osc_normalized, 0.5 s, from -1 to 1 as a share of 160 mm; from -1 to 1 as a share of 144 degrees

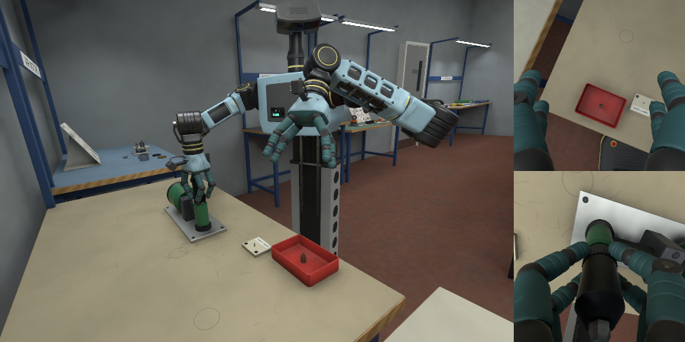R 505 -85 126, 0 0 -100, -1 -100 0, 18, tips 19 -17 130, 19 17 130, -19 17 130, -19 -17 130. L 504 266 281, 55 4 -83, 7 -100 0, 112, tips 19 66 131, 19 -66 131, -19 -66 131, -19 66 131. Base. Camera 948 521 399, -74 -62 -27, -63 78 -6

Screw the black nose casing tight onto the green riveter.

[-0.002, 0.003, -0.001, -0.001, 0.000, 0.391, 0.43, 0.000, -0.020, 0.003, 0.000, 0.020, 0.000, 0.000, 0.023, 0.001, 0.000, -0.018, 0.003, 0.000, 0.000, 0.000, 0.000, 0.000, 0.000, -1.00, 0.000, 0.000, 0.000, 0.000, 0.000, 0.000, 0.000, 0.000, 0.000, 0.000, 0.000, 0.000, 0.000, 0.000, 0.000]
